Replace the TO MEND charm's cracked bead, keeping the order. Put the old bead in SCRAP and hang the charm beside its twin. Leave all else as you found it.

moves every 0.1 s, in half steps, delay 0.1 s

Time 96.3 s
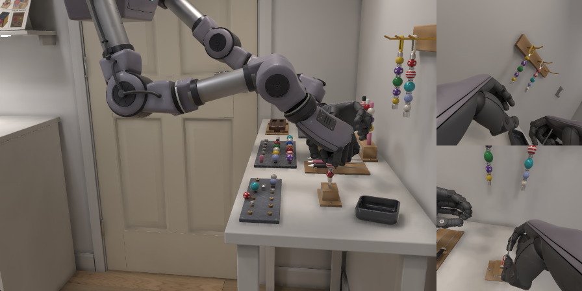C515 R557564450512590542591507459004t516533609i522560610m505543574r489540566l473537560e452529467 L573549475483519403407529522021t515471625i522435626m505435625r488435622l468435609e503505565

hold
Rt500504500i500495500
Rt500503500i500495500
Rt500500499i500498499
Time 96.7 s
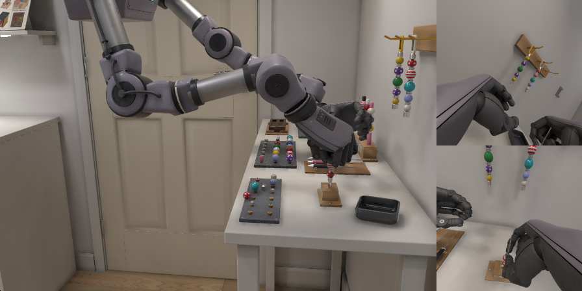C515 R557564450512590542591507459000t515537609i522556610m505543574r489540566l473537560e452529467 L573549475483519403407529522021t515471625i522435626m505435625r488435622l468435609e503505565

Rt501501498i500498497m500500497r500500498l500500498
Rr500500497
Rt501504498i500496498m500500497r500500497l500500497
Rt500504499m500500497r500500497
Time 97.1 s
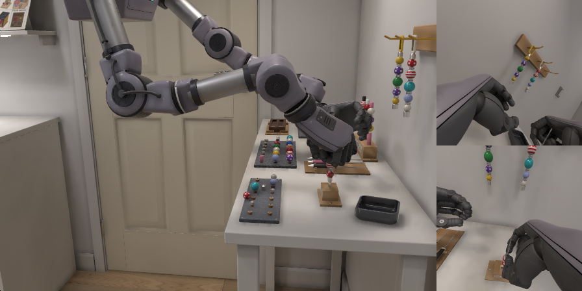C515 R557564450512590542591507459000t516536608i522555609m505543572r489540564l473538558e452529467 L573550475483519403407529522021t515471625i522435626m505435625r488435622l468435609e503505565

hold
R500498500m500500498r500501498l500501499
R500486500
R500468500
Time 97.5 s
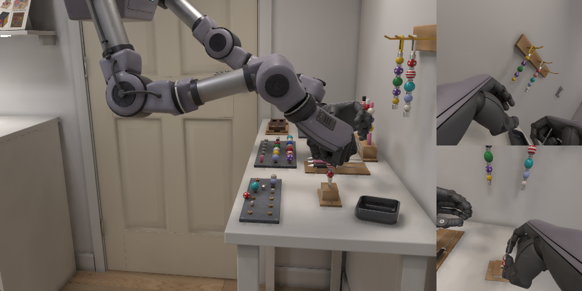C515 R557563450512590542591507459000t515536609i522555610m505543569r489541561l473538556e452529467 L573550475483519403407529522021t515471625i522435626m505435625r488435622l468435609e503505565

R502450499
R502436499
R500418500
R491412500
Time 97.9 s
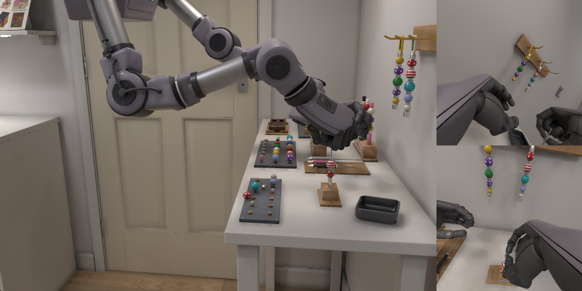C515 R557552450512590542591507459000t515536609i522555610m505543569r488541561l473538555e454528464 L573550475483519403407529522021t515471625i522435626m505435625r488435622l468435609e503505565

R458436492500498500500
R426474486501496502500
R414526486501490502500
R427564488502486499500
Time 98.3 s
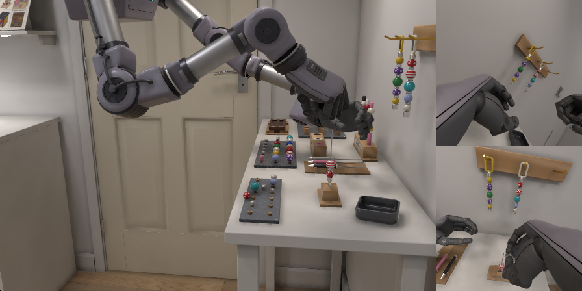C515 R546541448511590542592507461000t515536609i522555610m505543568r488541561l473538555e441527454 L573549475483519403407529522021t515471625i522435626m505435625r488435622l468435609e503505565

R442586492502484499500
R446594492501482502500
R448594491501482502500
R452588491500486500500
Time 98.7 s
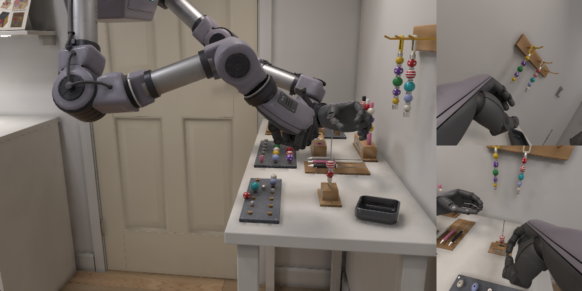C515 R533560447505590543596507473000t515536609i522555610m505543569r488541561l473538555e427526450 L573550475483519403407529522021t515471625i522435626m505435625r488435622l468435609e503505565

R461576493500490500500
R470566495500494500500
R486550498
R496538500
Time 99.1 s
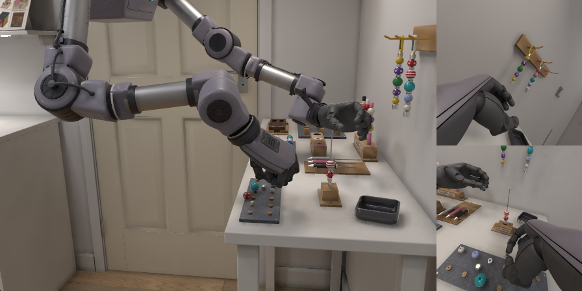C515 R526575445503590544597507479000t515536609i522555610m505543569r488541561l473538555e422526451 L573549475483519403407529522021t515471625i522435626m505435625r488435622l468435609e503505565

R500520500
hold
hold
hold
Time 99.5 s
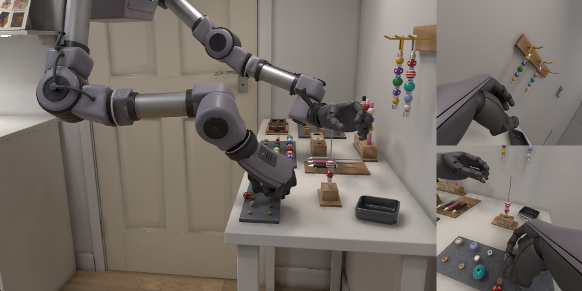C515 R525579445503590544597507479000t515536609i522555610m505543569r488541561l473538555e422527452 L573550475483519403407529522021t515471625i522435626m505435625r488435622l468435609e503505565

R501504502
R501510502
R500510500
R500510500
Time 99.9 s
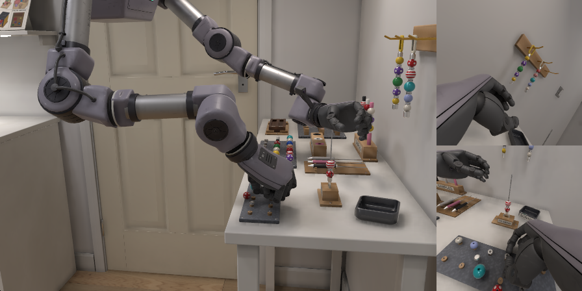C515 R525581446503590544597507479000t515536609i522555610m505543568r488541561l473538555e423527453 L573550475483519403407529522021t515471625i522435626m505435625r488435622l468435609e503505565

R500508500
R500506500t501503499i500497499
Rt500501500i500499500
Rt500499500i500501500
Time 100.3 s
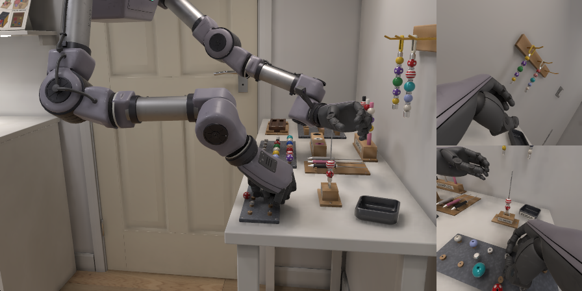C515 R525582446503590544597507479000t515536609i522555610m505543568r488541561l473538555e423527454 L573549475483519403407529522021t515471625i522435626m505435625r488435622l468435609e503505565

hold
Rt500498500i500502500
Rt500496500i500505500m500500502r500499502l500500502
Rt500497500m500500504r500499504l500499503
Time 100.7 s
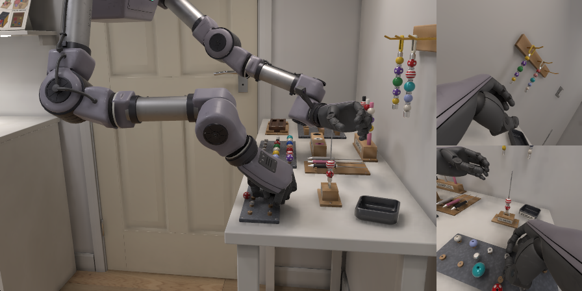C515 R525582446503590544597507479001t515534609i522557610m505543569r489541561l473538556e423527454 L573549475483519403407529522021t515471625i522435626m505435625r488435622l468435609e503505565

Rm500500504r500499504
Rm500500503r500500503l500500502
Rm500500502l500500501
Rr500500501
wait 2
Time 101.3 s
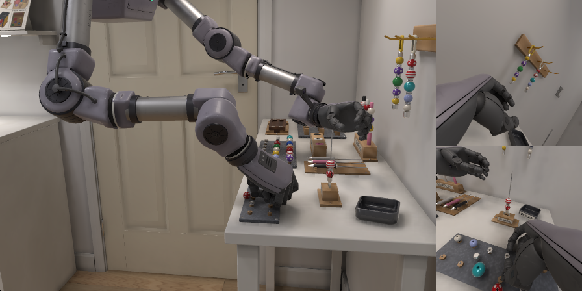C515 R525582446503590544597507479005t515532609i522560610m505543574r489540566l473538559e423527454 L573550475483519403407529522021t515471625i522435626m505435625r488435622l468435609e503505565

R502480499t500498499i500503499
R504462500500504500500t500497499i500504499
R523448497500508500500
R544446498502512499500
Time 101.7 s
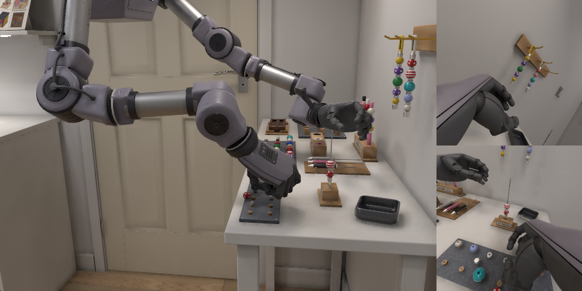C515 R527575445504590543597507476009t515530608i522564609m505543574r489540566l473538559e423527452 L573550475483519403407529522021t515471625i522435626m505435625r488435622l468435609e503505565

R570450496502516499500t501499500
R581462492500516500500
R582476494500514500500
R578488494500514500500
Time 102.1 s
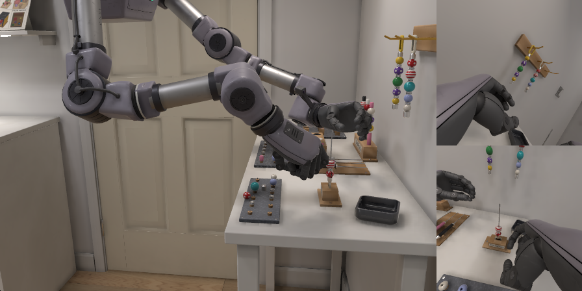C515 R543567444509590543594507466010t516529608i522564609m505543574r489540566l473538559e438528456 L573549475483519403407529522021t515471625i522435626m505435625r488435622l468435609e503505565

R567496499499512498500
R556502509497508499500
R536504522
R519504533
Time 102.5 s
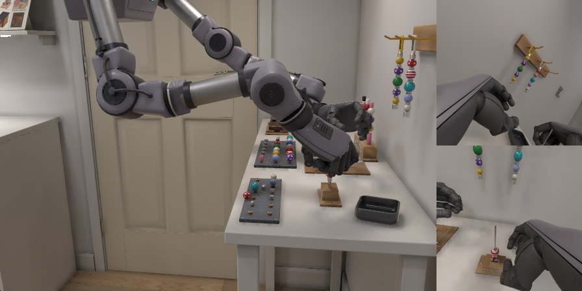C515 R556566446512590542591507460010t516529608i522564609m505543574r489540566l473538559e451528463 L573549475483519403407529522021t515471625i522435626m505435625r488435622l468435609e503505565

R507504530
R503502523
R502500513
hold
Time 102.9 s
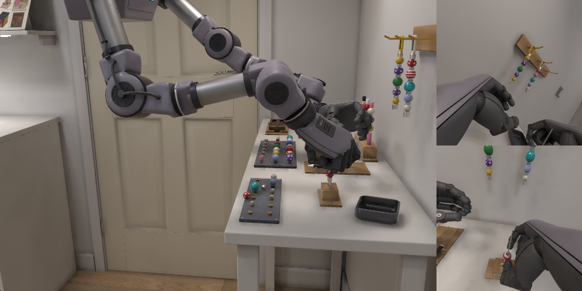C515 R557567451512590542591507460010t516528608i522564609m505543574r489540566l473538559e452529468 L573549475483519403407529522021t515471625i522435626m505435625r488435622l468435609e503505565

hold
Rt500502500i500499500
Rt500505500i500496500
hold
Ri500496500
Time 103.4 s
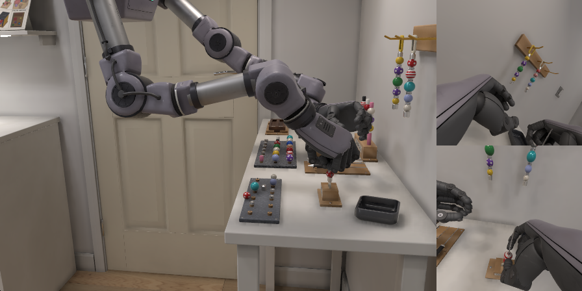C515 R557567451512590542591507460005t516532608i522561609m505543574r489540566l473538559e452529468 L573549475483519403407529522021t515471625i522435626m505435625r488435622l468435609e503505565

Rt500502500i500496500
Rt500499500i500499500
Rt500500499i500499499m500500498r500500498l500500498
Rt500502499i500497499m500500497r500500497
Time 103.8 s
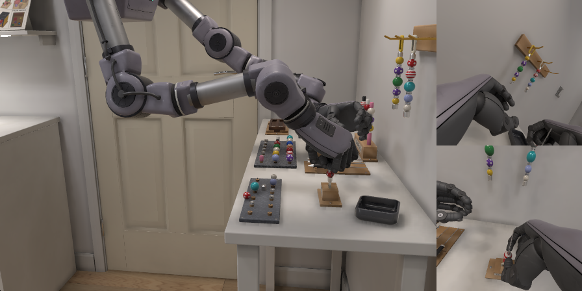C515 R557567451512590542591507460004t516532608i522560609m505543573r489540565l473538559e452529468 L573549475483519403407529522021t515471625i522435626m505435625r488435622l468435609e503505565

Rm500500497r500500497l500500497
Rm500500497r500500497
Rt501503499m500500497r500501498l500501498
hold
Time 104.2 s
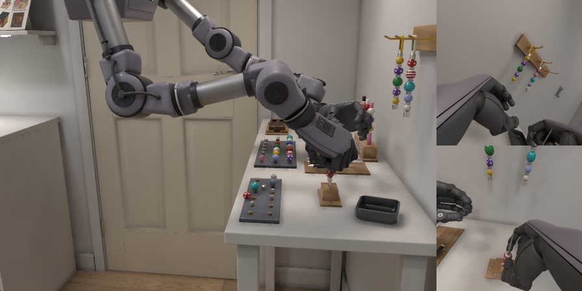C515 R557567450512590542591507460004t515532608i522559610m505543569r489540561l473538556e452529468 L573549475483519403407529522021t515471625i522435626m505435625r488435622l468435609e503505565

Rr500501499
R501498502
R501488502
R500474500
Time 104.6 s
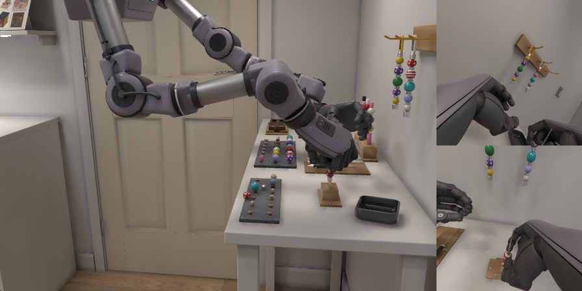C515 R557566451512590542591507460004t516532608i522559610m505543568r488541561l473539555e452529468 L573550475483519403407529522021t515471625i522435626m505435625r488435622l468435609e503505565

R500456500
R500442500
R502426499
R499416498
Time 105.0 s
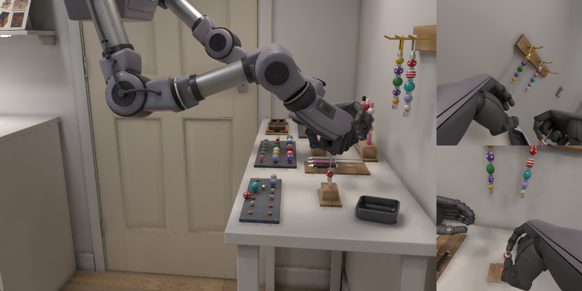C515 R557554451512590542591506460004t516532608i522559610m505543568r488541561l473539555e453528465 L573550475483519403407529522021t515471625i522435626m505435625r488435622l468435609e503505565

R483418493
R463434485
R441474472501496502500
R426514466503490501500
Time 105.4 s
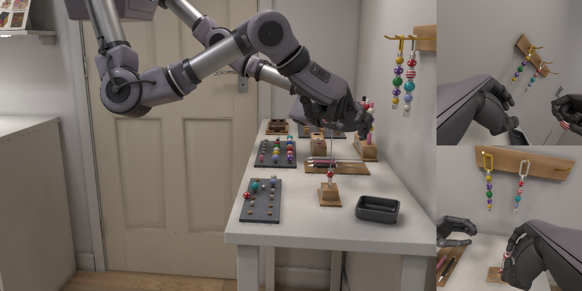C515 R550541448512590542592507460004t516532608i522559610m505543568r488541561l473539555e447526456 L573549475483519403407529522021t515471625i522435626m505435625r488435622l468435609e503505565

R429552467502486499500
R439572473500486500500
R445582476500486500500
R448582477500486500500
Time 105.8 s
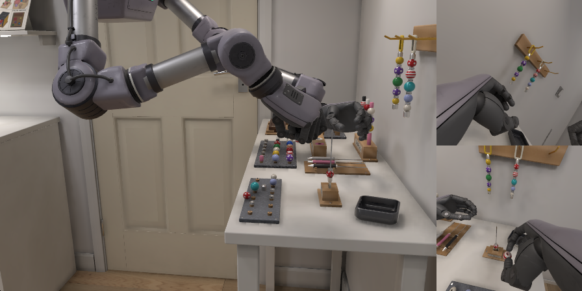C515 R536555442507590543595507470004t516532608i522559610m505543568r488541561l473539555e429523445 L573550475483519403407529522021t515471625i522435626m505435625r488435622l468435609e503505565

R450578476500486500500
R453574479500486500500
R464564482500492500500
R474554489
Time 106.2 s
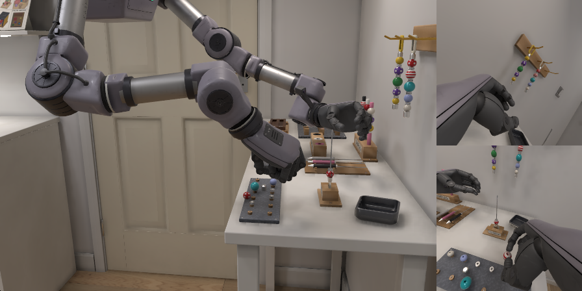C515 R526570437503590544597507479004t516532608i522559610m505543568r488541561l473539555e421521442 L573550475483519403407529522021t515471625i522435626m505435625r488435622l468435609e503505565

R486546494500498500500
R496534497
R502518499500500500500
hold
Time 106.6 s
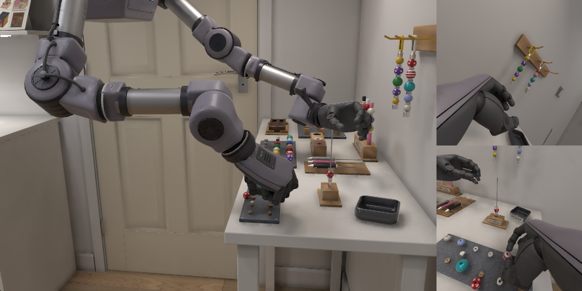C515 R524578437503590544598507480004t516532608i522559610m505543568r488541561l473539555e421522444 L573549475483519403407529522021t515471625i522435626m505435625r488435622l468435609e503505565

R500500500
hold
hold
R500504500
R499510498
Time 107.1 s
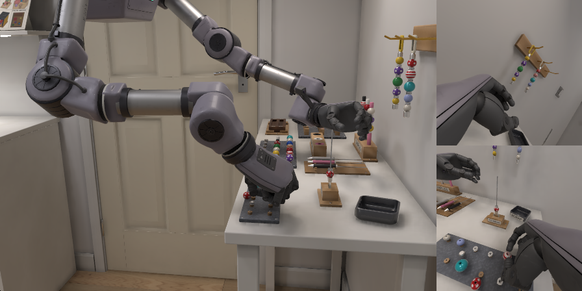C515 R524578437503590544598507479004t516532608i522559610m505543568r488541561l473539555e421522444 L573549475483519403407529522021t515471625i522435626m505435625r488435622l468435609e503505565

R500512500
R500510500
R500508500
Rt500502500
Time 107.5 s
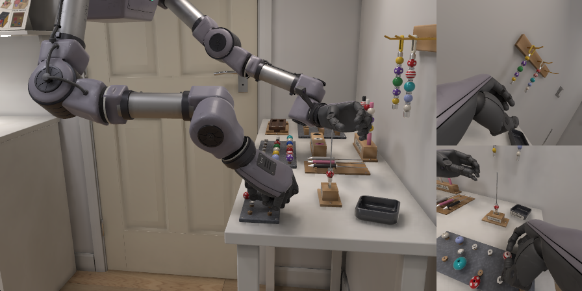C515 R524580436503590544598507479004t516532608i522559610m505543568r488541561l473539555e422523445 L573550475483519403407529522021t515471625i522435626m505435625r488435622l468435609e503505565

R500502500t500501500i500499500
Rt500499500i500501500
hold
Rt500498500i500502500
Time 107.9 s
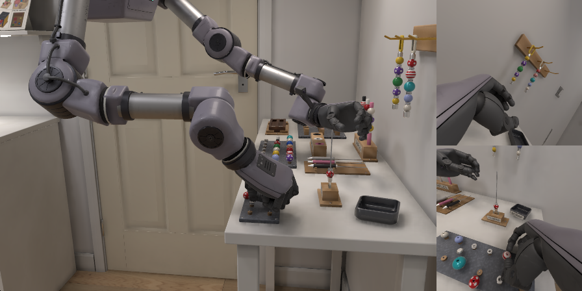C515 R524581436503590544598507479005t516531608i522560610m505543568r488541561l473539555e422523445 L573550475483519403407529522021t515471625i522435626m505435625r488435622l468435609e503505565

Ri500502500
Rt500497500i500504500m500500502r500500501l500500501
Ri500504500m500500504r500499503l500499503
Rm500500504r500499504l500499503
Rm500500503r500499504l500499503
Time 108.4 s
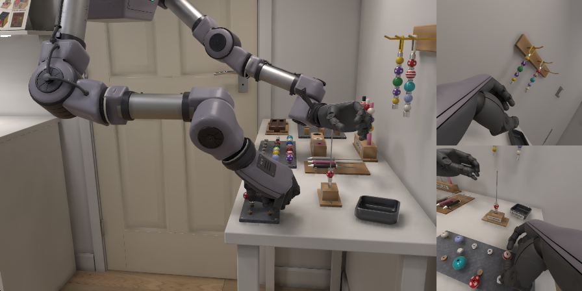C515 R524581436503590544598507479010t516529608i522564610m505543571r489541563l473538557e422523445 L573549475483519403407529522021t515471625i522435626m505435625r488435622l468435609e503505565

Rm500500502
hold
hold
R500482500500502500500m500500501
